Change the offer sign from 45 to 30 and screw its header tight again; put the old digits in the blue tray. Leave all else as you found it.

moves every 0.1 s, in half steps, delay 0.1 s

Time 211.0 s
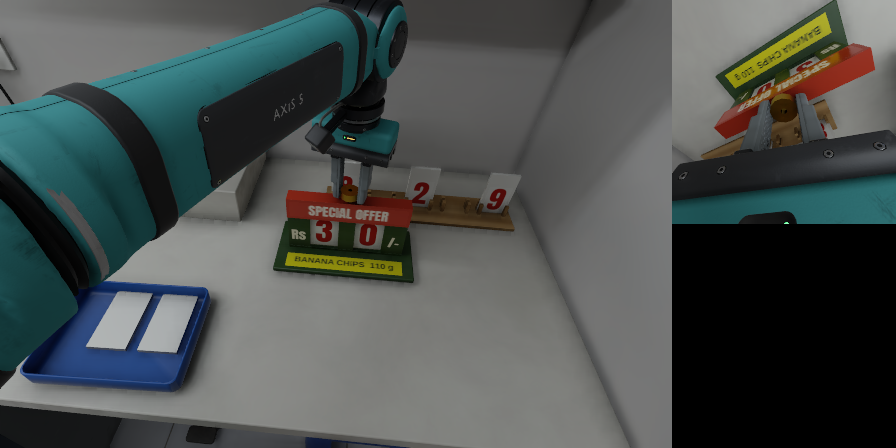C544 R508592361500600500411500545029

R498498498500626500500
R498498498500628500500
R498498498500628500500
R498498498500628500500
R498498498500628500500
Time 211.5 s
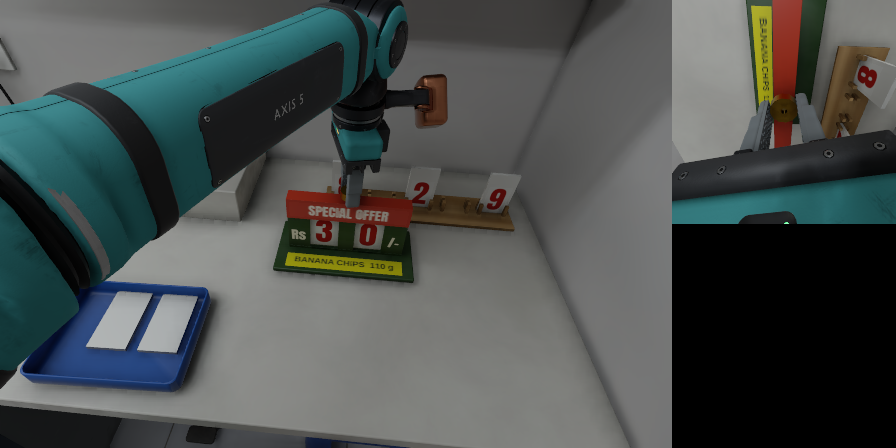C544 R508592361500600500482500598029

R498498498500628500500
R498498498500628500500
R498498498500628500500
R498498498500628500500
R498498498500628500500
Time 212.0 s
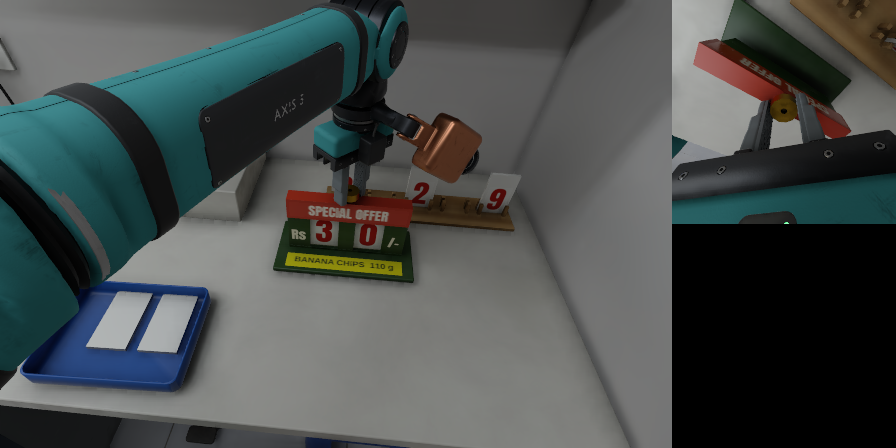C544 R507592361500600500582500557029

R498498498500628500500
R498498498500620500510
R498498498500582500509
hold
hold
